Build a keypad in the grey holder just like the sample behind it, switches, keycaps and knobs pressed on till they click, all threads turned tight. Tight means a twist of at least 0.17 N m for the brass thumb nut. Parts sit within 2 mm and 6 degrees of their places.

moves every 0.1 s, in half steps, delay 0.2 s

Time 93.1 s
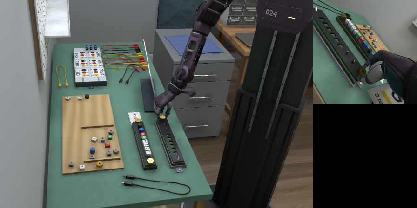C534 R522717551499600499411499455011t512522605i513555605m505537562r491534555l482532550e561617593

R501500496503594499500t503515496i502486496m500500497l501500498
R501498496502594501500i502487496r500500498e544542449
R501498496500596500500m500500497r500500498l500500498
R501500498500596500500r500500498l500500498
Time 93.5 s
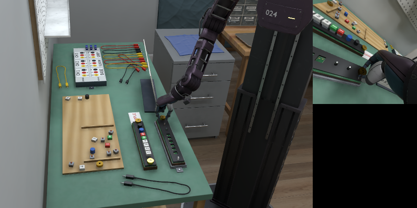C534 R522717551500600500402500517010t511523604i513554605m505537559r491534553l483533547e568623588

R501500496500594500500
R501500496502592501500m500500498r500500498l500500498e507536422
R501500496502590501500
R497498497500584500500e497528421
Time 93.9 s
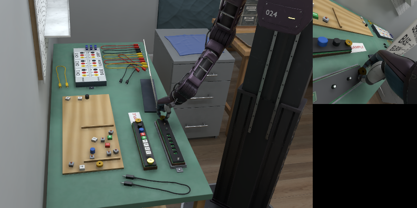C534 R523717551500600499434500575009t511524604i513554605m505537556r492534551l482533545e575631575

R499500497500562500500m500500498r500501498l500501499e506522430
hold
hold
R501500498
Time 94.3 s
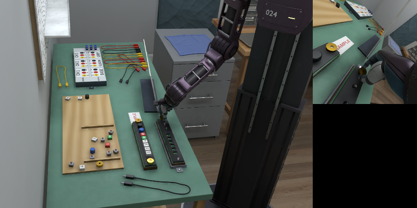C534 R522717551500600500477500597009t511524604i513554605m505537554r492534548l482534544e576637560

hold
R501498498500498500500t503509498i501491498r500501499l500501500
R501498498500488500500t500502500i500498500r500501500l500501500
R501500498500476500500t500498500i500501500r500499500l500499500
R501500498500466500500t500496500i500503500r500499500l500499500
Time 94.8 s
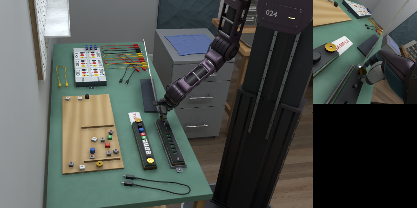C534 R522717551500600500477500597009t511524604i513554605m505537553r492535548l482534543e576637559

R501500498500456500500t500494500i500505500m500500501r500499501l500499501
R501500498500434500500t501495500i500506500m500499505r500500503
R501498498500416500500m500500505l501499504e493470578
R502498501500408500500i500502500m500500505r500500506
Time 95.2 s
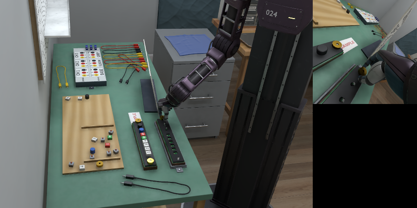C534 R522717551500600500456500590015t511520605i513558605m505537553r492534548l481534543e578635564

R502500501500406500500m500500505e473458582
R501500498500406500500
R501500498500406500500r500500502l500500501
R501498498498406499500i499500500l500500501e452456556
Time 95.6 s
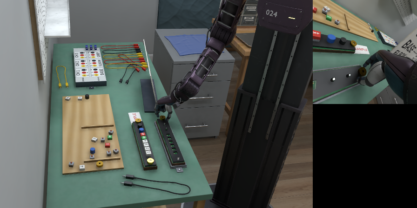C534 R522717551500600500412500548020t512517605i513562606m505537560r492534553l482533547e575629579

R501498498498406499500l500500501
R498498499500406500500l500500501
R499500497500406500500l500500501
R499500496498404499500l500500502
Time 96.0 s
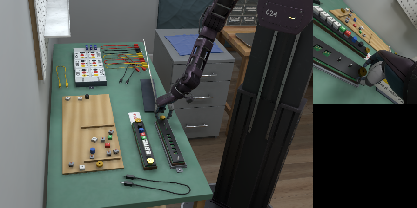C534 R523717551500600500401500484020t512517605i513562606m505536562r492534555l482533548e566620590

R501500498498418499500
R503500503501452498500
hold
hold
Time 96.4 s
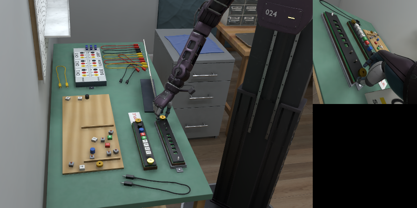C534 R522718551500600500431500428020t512517605i512562606m505536562r492534555l482533550e564618592

R499498497500500500500
Rt500503500i500497500
R501498498500502500500t500505500i500494500
R501500498500508500500t500505500i500494500
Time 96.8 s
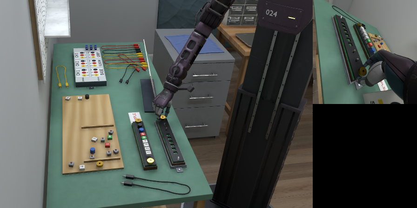C534 R523717551500600500437500423020t512517605i512562606m505536562r492534555l482533550e565618592

R501500498500512500500t500505500i500494500
R499500497502516501500t500504500i500494500
R499500496500524500500t500504500i500498500e477490507
R501500496499534502500t501503499i501494498
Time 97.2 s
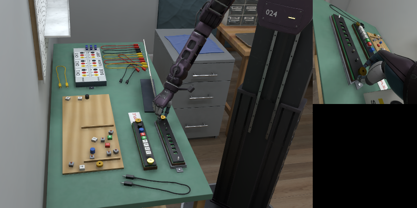C534 R523717551500600500433500426013t512522605i513557606m505536562r492534555l482533550e564618592

R501500498499554502500t502509497i502489496m500500499r500500498l501500498
R499500497500576500500t503515495i502484495m500500497
R501500498501590498500t503516495r500500497e515518482
R503498497501594498500i502487496m500500497l501500498
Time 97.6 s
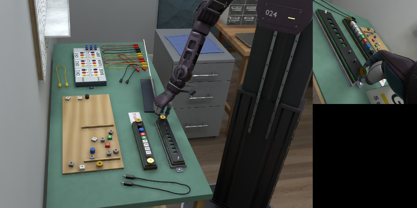C534 R522717551499600499417499444011t512522605i513555605m505536562r492534555l482533550e561617593

R503500497502592501500m500500497r500500498
R501500498502594501500t502515496r500500498l501500498e545542452
R501498496500594500500m500500497r500500498l500500498
R499498496500594500500
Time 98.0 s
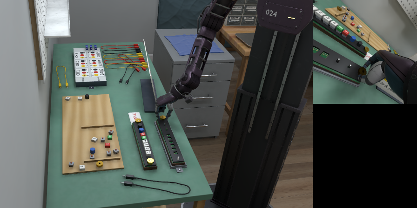C534 R522718551500600500400500505010t512523604i513554605m505536558r492534552l483533547e567622588

R499500497500594500500i501486495m500500498r500500498l500500498e523540430
R501500498502596501500
R501498496502592501500m500501498r500500498l500501498
R499498496500588500500
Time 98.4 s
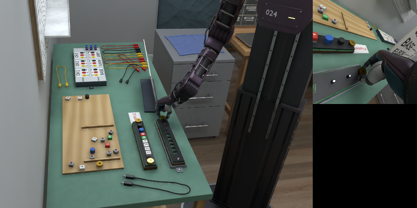C534 R523718551500600499424501565010t512523604i513554605m505536555r492534550l482533545e574630576

R499500497500568500500e501522427
R501500498500536500500m500501499r500501499l500501499
R501498498502512501500
R501498498
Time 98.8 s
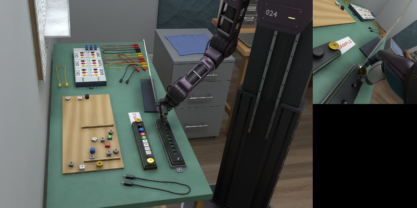C534 R522718551500600499473501596010t512523604i513555605m505537553r492534548l482534544e575636561

hold
R501500498500498500500t502510497i502489497r499501500
R501500498500488500500t501504499i501496499r500501500
R501498498500476500500t500499500i500501500r500499500
